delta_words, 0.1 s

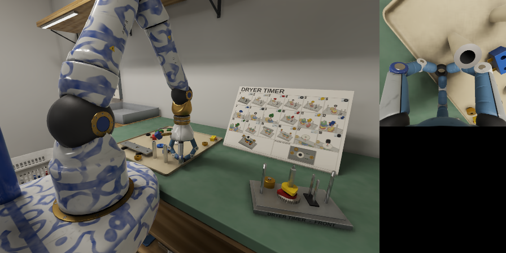R -28 316 601, 0 100 -2, 7 2 100, 21, tips 0 -21 132, 15 8 132, -15 8 132. Base. Camera 320, 0 29 96, 100 0 0

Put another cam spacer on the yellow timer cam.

R down 5 away 2 tipaway 1 close 15t500504499i495498497m505498497 B500500500
